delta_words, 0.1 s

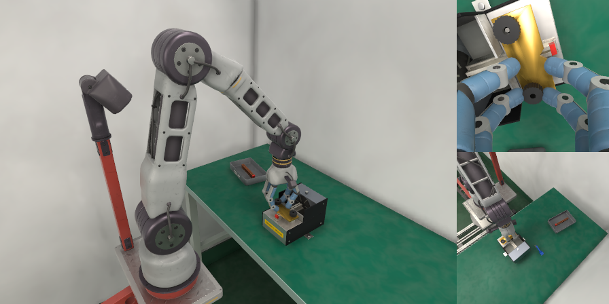R 152 611 810, 1 100 2, -96 2 -28, 23, tips 19 -20 147, 18 19 147, -18 16 147, -18 -17 148. Base. Camera 715, -1 46 89, 100 3 0

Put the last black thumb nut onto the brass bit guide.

R right 0 close 1t500500500i500500500m500496498r500505497 B500500500
